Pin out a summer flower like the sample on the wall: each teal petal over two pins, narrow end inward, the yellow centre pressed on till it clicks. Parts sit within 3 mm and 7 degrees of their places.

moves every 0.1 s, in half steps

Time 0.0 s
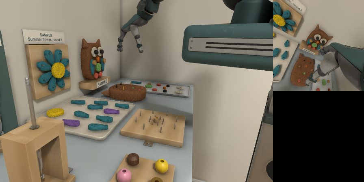C517 R494511432500600500423500563096t515488623i521606624m504606625e554384387

hold
B496500500
B485500500
B469500500
B455500500
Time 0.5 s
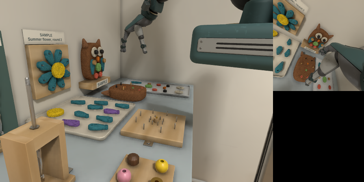C517 R499511428500600500423500563096t515488623i521606624m504606625e559384383

B444500500
B439500500
B437500500
B441500500
B448500500
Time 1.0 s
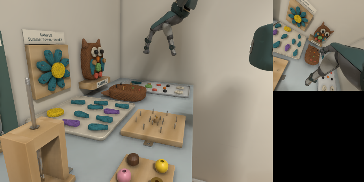C517 R524511408500600500423500563096t515488623i521606624m504606625e582384364

B459500500
B473500500
hold
hold
hold
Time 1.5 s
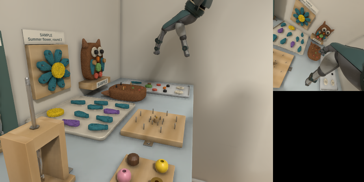C517 R530511402500600500423500563096t515488623i521606624m504606625e591384357

hold
hold
hold
hold
R484508494494496493500
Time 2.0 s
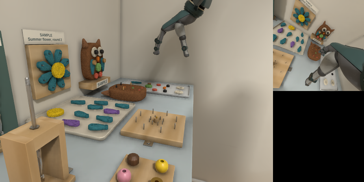C517 R530511402500600500423500563096t515488623i521606624m504606625e591384357

R468516485488490484500
R443526479481486474500
R428532472476482469500
R422538467475482463500
R419538464477482462500
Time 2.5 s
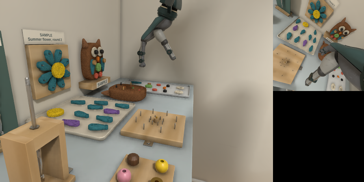C517 R516518395528595484419532549096t515488623i521606624m504606625e576389363

R419538464477482462500
R421538463479484462500
R437532470484486467500
R454524478488490476500
R476512487
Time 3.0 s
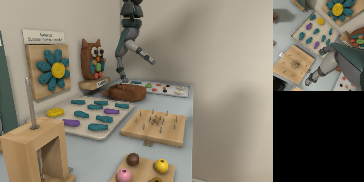C517 R501526388555580475427560533096t515488623i521606624m504606625e554404368

hold
R500498500500500500500
hold
hold
hold
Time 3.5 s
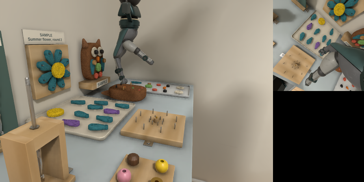C517 R501526387555580475427561532096t515488623i521606624m504606625e553405368

hold
Rt522513500i500496501m500484500
Rt528526500i501484504m500471500
Rt523540499i501470504m499476502
Rt511551493i501469502m500472494
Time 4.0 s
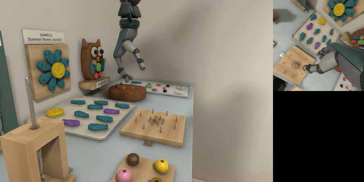C517 R501526387555580475427561532047t542519624i522583629m504580626e553405368

Rt506541492i500470498m501473491
Rt505525492i499471494m501474489
Rt506510495i498472491m501479491
Rt507503496i498480491m501483492
Rt508502496i498488492
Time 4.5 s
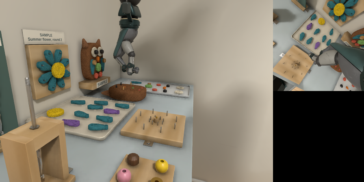C517 R501526387555580475427560532000t550553615i521543620m505545613e553405368

Ri499493493m500495497
Ri500495494
Ri499495493
R500502502500504500500i499496493
R496508507500522500500i499496493
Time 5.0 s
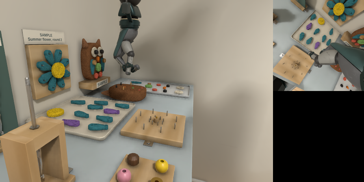C517 R501526387555580474428560534000t556554612i519533607m505540610e553405368

R489514515500546500500i500497492
R481524523500576500500i500498492
R475532526500598500500i500498492
R472534527500608500500i500499492
R472534527500608502500i500499492
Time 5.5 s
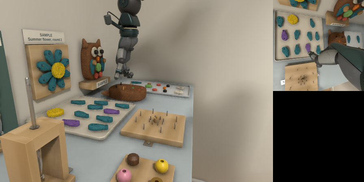C517 R494532392528579446465561571000t556554612i519530595m505540610e550410373

R471536523500606502500i500500492
R466536522500606502500i500501492
R464536521500604500500i500501492
R462534521500602500500i500502492
R460534520500602500500i500502492
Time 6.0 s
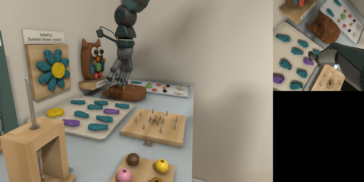C517 R482542398469580448541560568000t556554612i519531580m505540610e545418376

R458534520500602500500i500503493
R456536521500600500500i501503493
R452534524500600502500i501504493
R450534524500600502500i501504494
R452534524500596500500i501505494
